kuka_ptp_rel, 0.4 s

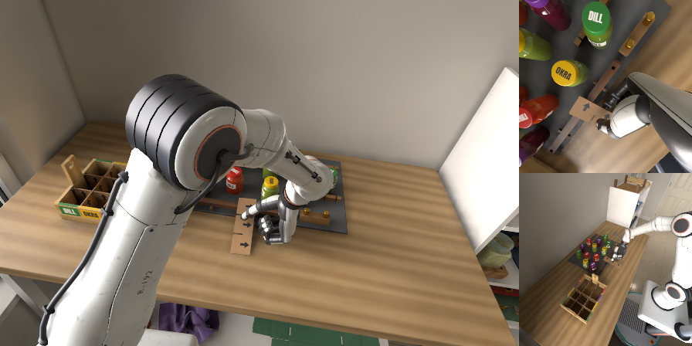R joints 37 27 108 9 59 21, 530 -182 32, 12 81 -57, 8 -58 -81, 7, tips 21 46 177, 22 87 178, 9 62 105, -15 57 94, -30 56 85. Torso joints 521. Base. Camera -43 -206 743, 74 2 -67, 9 -99 7

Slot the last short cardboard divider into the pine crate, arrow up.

GRIP(0.0)
SET_thumb({thumb_x 0.1, thumb_y 5.9, thumb_z 0.0})
SET_index({index_x 0.9, index_y -6.5, index_z 0.1})
